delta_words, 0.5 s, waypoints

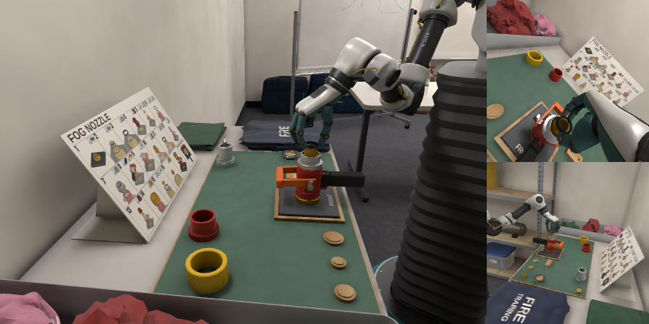R 163 298 761, 0 100 0, -99 0 -15, 30, tips 15 23 125, 24 68 125, 6 68 126, -10 41 64, -21 39 58. Base. Camera 490, -1 42 91, 100 2 0

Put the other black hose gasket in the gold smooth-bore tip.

R left 1 open 17t500491500i500510500m500510500r500500501l500500501 B500500500
